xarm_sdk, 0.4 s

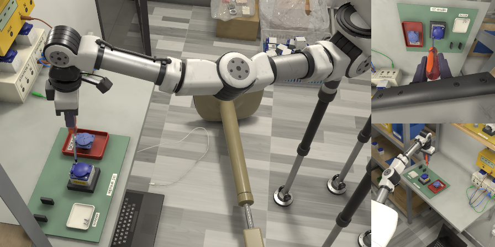R 959 -32 261, 13 -3 -99, 17 99 0, 22. Base. Camera 883 662 1066, -18 -59 -79, -96 29 0
arm.set_servo_cartesian([959.2, -31.5, 260.8, -179.9, 7.8, 170.4])
arm.set_gripper_position(172)
base.move(0.0, 0.0, 0.0)

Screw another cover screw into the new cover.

arm.set_servo_cartesian([958.4, -29.7, 261.1, -173.7, 4.8, 222.6])
arm.set_gripper_position(3)
